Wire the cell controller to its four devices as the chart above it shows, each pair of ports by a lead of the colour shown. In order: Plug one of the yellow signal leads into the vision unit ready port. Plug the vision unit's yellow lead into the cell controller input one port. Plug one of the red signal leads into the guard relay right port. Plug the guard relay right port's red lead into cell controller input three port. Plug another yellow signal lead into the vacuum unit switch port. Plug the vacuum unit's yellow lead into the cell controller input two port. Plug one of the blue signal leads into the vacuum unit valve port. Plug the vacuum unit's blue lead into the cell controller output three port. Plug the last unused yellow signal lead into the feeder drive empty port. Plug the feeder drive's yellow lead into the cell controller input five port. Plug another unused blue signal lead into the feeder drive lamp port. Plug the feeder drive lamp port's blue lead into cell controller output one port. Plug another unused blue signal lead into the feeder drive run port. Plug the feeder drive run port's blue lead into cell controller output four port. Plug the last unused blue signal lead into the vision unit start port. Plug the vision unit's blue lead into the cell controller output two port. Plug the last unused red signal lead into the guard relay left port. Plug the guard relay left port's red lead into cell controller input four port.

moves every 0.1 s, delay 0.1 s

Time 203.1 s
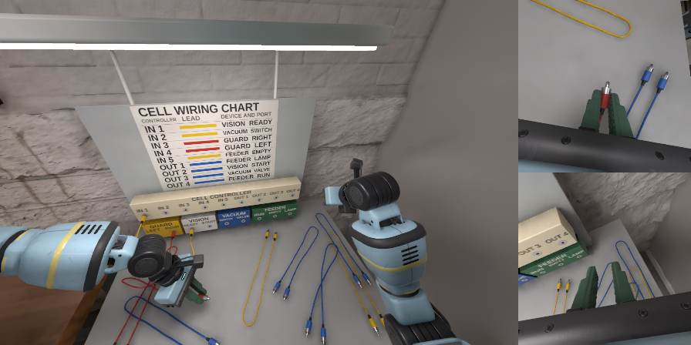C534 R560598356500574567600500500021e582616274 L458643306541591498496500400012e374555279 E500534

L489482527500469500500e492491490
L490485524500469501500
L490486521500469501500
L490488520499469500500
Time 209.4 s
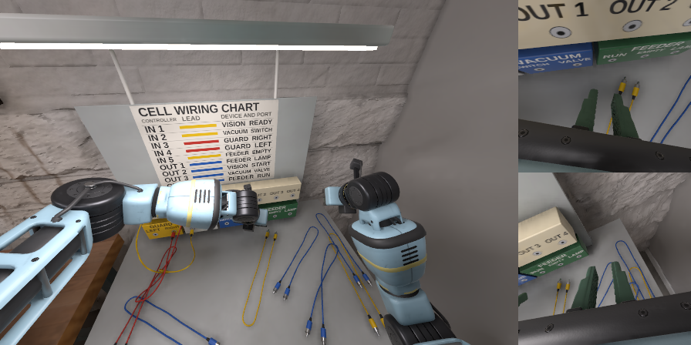C534 R560599356500574567600499500021e582616274 L502634359510588547598500479021e430562308 E500534

L543530502502505499500e542522497
L526532501501503500500
L509525501
L500514501
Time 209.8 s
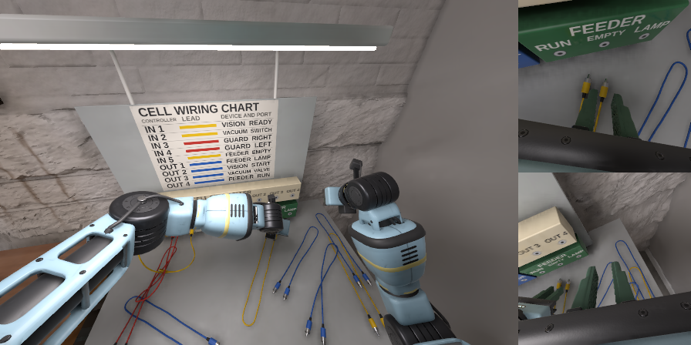C534 R560599356500574567600500500021e582616274 L517646360513587548596501473021e443571307 E500534

L499506500
hold
hold
L501511505500502499500
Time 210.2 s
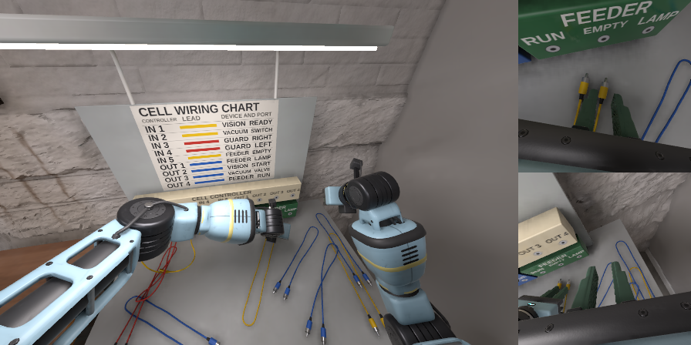C534 R560598356500574567600500500021e582616274 L517649360513587548596500473021e444572307 E500534

L502522510
L502523508
L502516504500501500500
L500509501
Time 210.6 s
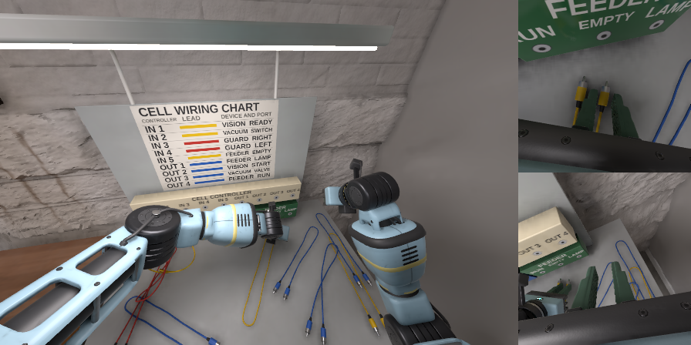C534 R560599356500574567600500500021e582616274 L518657363515587548596500471021e448577305 E500534

L500503500
hold
L500499500500500500479
L500500500
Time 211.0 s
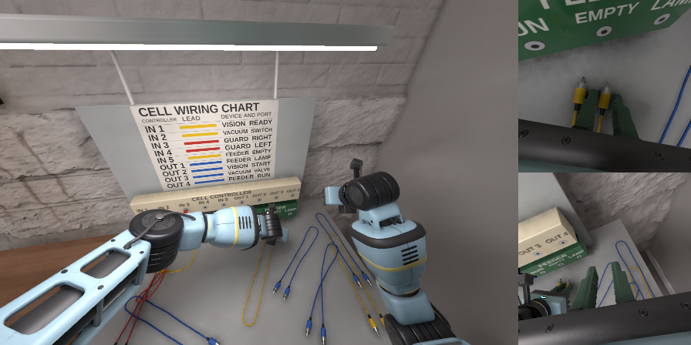C534 R560599356500574567600500500021e582616274 L518658364515587548595500470021e448578305 E500534

hold
hold
hold
hold
L500490499e496491504
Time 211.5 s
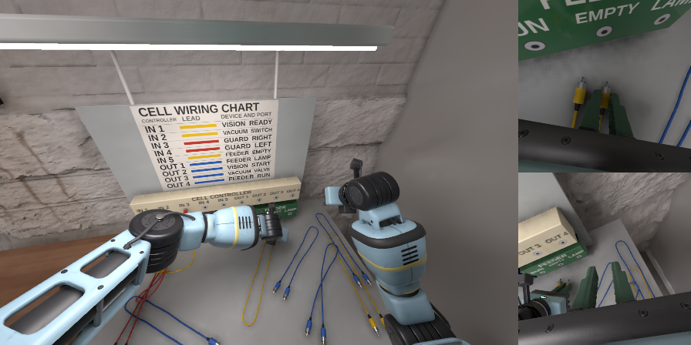C534 R560599356500574567600500500021e582616274 L518658364515587548596500470012e448578304 E500534

L496480497500499500500e489484507
L480475489500497500500e471481507
L463477478500494500500e455482505
L452483472500490500500e450487501
